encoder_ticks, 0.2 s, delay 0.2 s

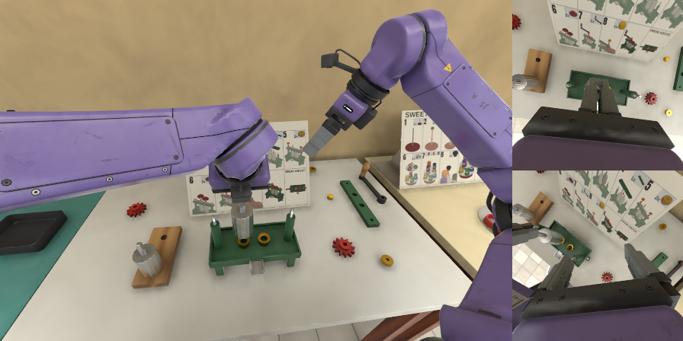R joints 125 69 98 102 70 123 -39, 467 -295 321, 36 28 -89, 60 -80 0, 94. L joints 147 5 73 95 95 81 49, 439 -99 248, 49 -11 -87, -21 -98 1, 10. Torso joints 569. Base. Camera 133 -29 539, 75 -26 -60, -33 -95 0
3469,2835,3160,3205,2842,3442,1606,94,3715,2106,2874,3132,3124,2964,2601,10,569,0,0,2048

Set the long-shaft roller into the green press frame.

3470,2835,3161,3207,2842,3443,1607,94,3712,2107,2870,3154,3117,2949,2625,0,569,0,0,2048
